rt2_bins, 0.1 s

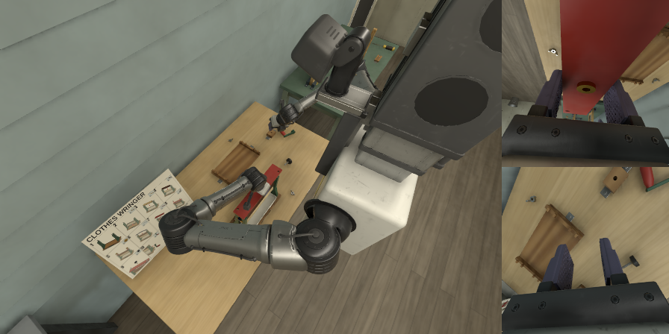R 416 -383 230, 39 -16 -91, -69 -70 -18, 38. L 299 -11 253, -3 -34 -94, 100 -9 0, 56. Base. Camera 120 449 1203, 24 -48 -85, -86 -51 4

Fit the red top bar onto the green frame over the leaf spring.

0 128 128 128 128 128 128 153 128 127 127 128 128 128 131 128 128 128
